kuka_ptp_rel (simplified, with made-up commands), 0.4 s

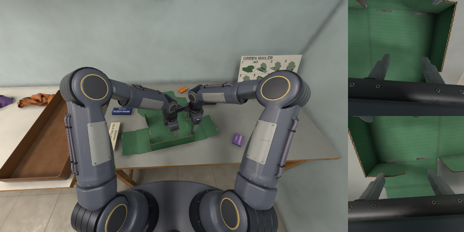R joints -2 45 17 94 -39 55 -62, 491 -106 86, -1 0 -100, 98 22 -1, 84. L joints -15 48 12 99 -32 41 -29, 455 -5 76, 4 -15 -99, -98 -22 0, 62. Torso joints 534. Base. Head 0 52. Camera 48 0 721, 61 0 -79, 0 -100 0

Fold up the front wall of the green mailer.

R: PTP_REL {A1 0.02, A2 0.03, A3 -0.02, A4 0.01, A5 -0.03, A6 -0.06, A7 0.00}
R: GRIP(83.7)
L: PTP_REL {A1 -8.24, A2 -3.78, A3 -1.19, A4 4.12, A5 -0.10, A6 7.01, A7 7.66}
L: GRIP(36.6)
